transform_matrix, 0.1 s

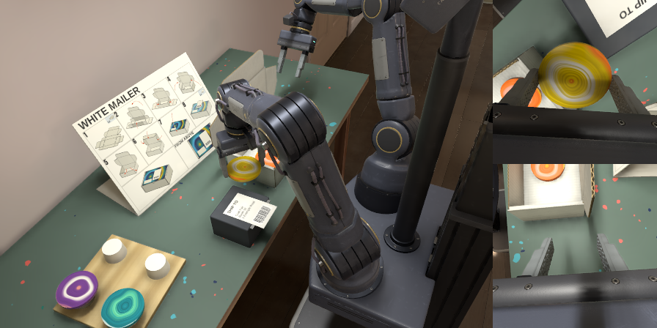R 448 -340 161, 3 59 -81, 100 -5 0, 57. L 392 64 111, 0 1 -100, 64 77 1, 92. Base. Camera -66 727 872, 41 -61 -68, -87 -49 -9
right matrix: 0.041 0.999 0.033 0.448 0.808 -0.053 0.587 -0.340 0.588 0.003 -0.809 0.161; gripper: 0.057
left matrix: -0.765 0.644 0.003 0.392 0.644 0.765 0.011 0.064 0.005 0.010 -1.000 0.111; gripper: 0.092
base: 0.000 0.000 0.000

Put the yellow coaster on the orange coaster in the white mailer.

right matrix: 0.041 0.999 0.033 0.448 0.808 -0.053 0.587 -0.340 0.588 0.002 -0.809 0.160
left matrix: -0.765 0.644 0.003 0.394 0.644 0.765 0.006 0.010 0.002 0.006 -1.000 0.109; gripper: 0.086
